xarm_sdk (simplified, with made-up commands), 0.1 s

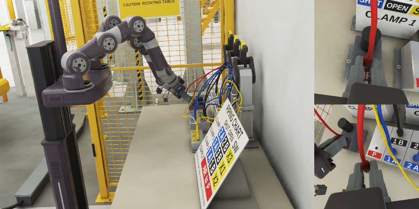R 514 167 169, 41 52 -75, 48 -82 -31, 13. L 558 328 77, 75 -1 -66, -1 -100 0, 13. Base. Camera 521 -1586 702, -8 95 -31, 99 6 -8
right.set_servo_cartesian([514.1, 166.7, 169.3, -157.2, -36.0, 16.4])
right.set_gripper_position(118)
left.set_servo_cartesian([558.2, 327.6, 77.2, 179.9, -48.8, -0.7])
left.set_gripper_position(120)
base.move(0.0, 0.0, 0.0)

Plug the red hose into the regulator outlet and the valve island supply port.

right.set_servo_cartesian([514.4, 167.0, 169.2, -157.2, -36.0, 16.4])
right.set_gripper_position(1)
left.set_servo_cartesian([558.6, 328.1, 74.8, 179.5, -48.3, 0.1])
left.set_gripper_position(247)
base.move(-0.1, 0.1, 0.0)
